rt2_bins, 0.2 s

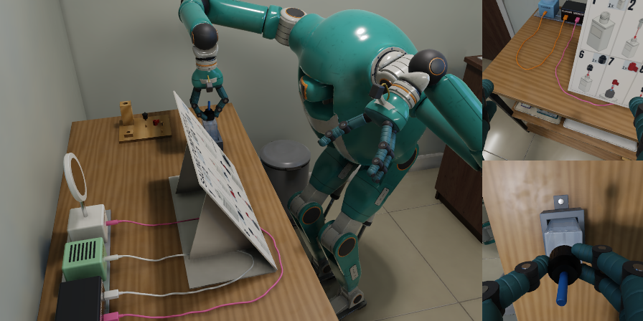R 448 -120 920, 0 -1 -100, 95 -30 0, 20, tips 0 -19 144, 12 16 146, -12 20 146. L 393 434 1056, 79 4 -61, 3 -100 -3, 126, tips 0 75 145, 12 -74 147, -12 -74 147. Base. Camera 932 1005 1542, -39 -74 -55, -88 47 -2

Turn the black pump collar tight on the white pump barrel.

0 128 128 128 128 128 128 242 128 106 140 128 144 135 128 147 137 128 128 128 128 128 128 0 128 128 128 128 128 128 128 128 128 128 128 128
